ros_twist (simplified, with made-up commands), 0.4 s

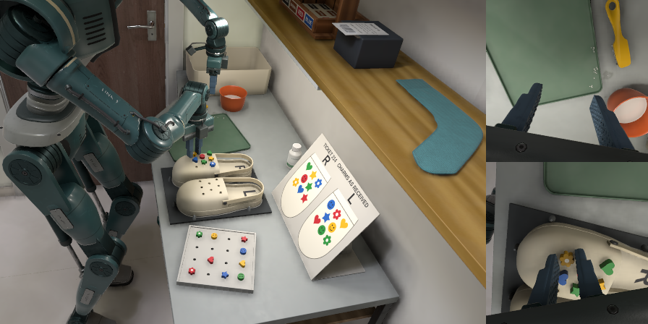R 356 54 92, 0 0 -100, 73 69 0, 21. L 389 336 181, 0 1 -100, 0 100 1, 60. Base. Camera 453 -982 868, 5 79 -61, 99 2 10

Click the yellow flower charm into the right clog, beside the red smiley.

right_twist: {linear: {x: -0.001, y: -0.001, z: 0.023}, angular: {x: 0.00, y: 0.00, z: 0.00}}
right_gripper: {position: 0.021}
left_twist: {linear: {x: 0.000, y: 0.000, z: 0.000}, angular: {x: 0.00, y: 0.00, z: 0.00}}
left_gripper: {position: 0.060}
cmd_vel: {linear: {x: 0.000, y: 0.000}, angular: {z: 0.000}}
